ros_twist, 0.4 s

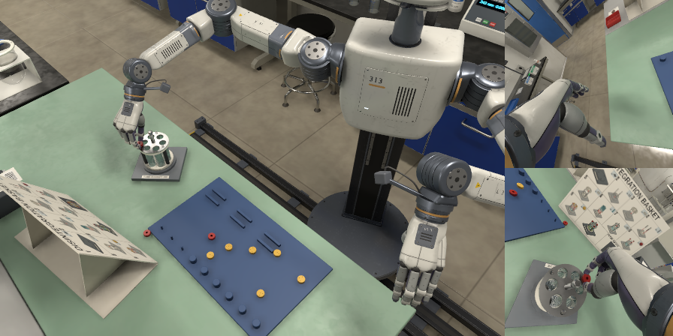R 367 -702 127, 0 0 -100, 100 -1 0, 4, tips 10 35 124, 20 61 126, 7 45 69, -10 42 62, -21 40 56. L 608 112 230, 0 0 -100, -100 0 0, 96, tips 15 12 123, 21 -106 124, 4 -106 125, -13 -107 122, -28 -104 102. Base. Camera 1084 14 1008, -61 -28 -74, -37 93 -6

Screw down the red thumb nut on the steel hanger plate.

right_twist: {linear: {x: 0.000, y: 0.000, z: 0.000}, angular: {x: 0.00, y: 0.00, z: 0.00}}
right_gripper: {position: 0.005}
right_thumb: {thumb_x: -0.002, thumb_y: -0.036, thumb_z: 0.009}
right_index: {index_x: -0.009, index_y: 0.036, index_z: 0.010}
right_middle: {middle_x: 0.000, middle_y: 0.000, middle_z: 0.000}
right_ring: {ring_x: 0.000, ring_y: 0.000, ring_z: 0.000}
right_little: {little_x: 0.000, little_y: 0.000, little_z: 0.000}
left_twist: {linear: {x: 0.000, y: 0.000, z: 0.000}, angular: {x: 0.00, y: 0.00, z: 0.00}}
left_gripper: {position: 0.096}
left_thumb: {thumb_x: 0.000, thumb_y: 0.000, thumb_z: 0.000}
left_index: {index_x: 0.000, index_y: 0.000, index_z: 0.000}
left_middle: {middle_x: 0.000, middle_y: 0.000, middle_z: 0.000}
left_ring: {ring_x: 0.000, ring_y: 0.000, ring_z: 0.000}
left_little: {little_x: 0.000, little_y: 0.000, little_z: 0.000}
cmd_vel: {linear: {x: 0.000, y: 0.000}, angular: {z: 0.000}}
